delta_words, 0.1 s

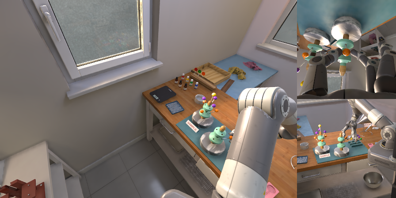R 502 706 391, -60 75 28, -37 5 -93, 24, tips 0 -25 176, 30 100 174, 0 23 178, -30 105 173. Base. Camera 872, 0 70 71, 100 0 0

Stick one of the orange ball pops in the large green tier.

R right 3 up 6 near 2 tipnear 1 tipright 1 open 8t500496500i500506497m500505500r500505496 B500500500
